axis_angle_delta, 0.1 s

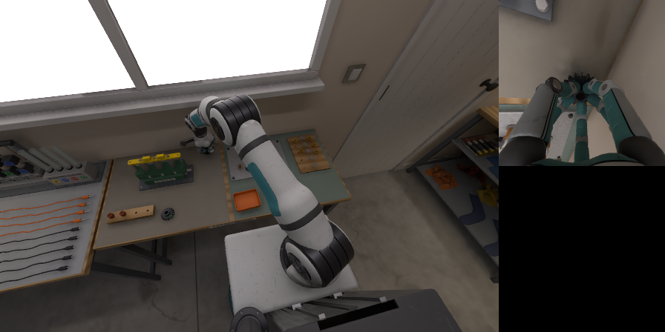R 707 263 52, 22 -2 -98, 74 -64 18, 21, tips 0 -18 146, 16 -5 147, 10 14 146, -12 16 147, -19 -7 146. Base. Head -12 56. Camera 14 175 854, 54 -12 -83, -21 -98 0

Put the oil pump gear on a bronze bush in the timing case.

position: -1.3 -1.6 2.5; rotation: 0.20 0.01 -0.98 15.7; gripper: 0.6; thumb: 0.0 1.8 -1.0; index: -2.5 0.8 -1.8; middle: -1.6 -2.1 -1.7; ring: 1.7 -2.4 -1.8; little: 2.6 0.9 -1.7
base: 0.0 0.0 0.0
head: -0.1 0.0
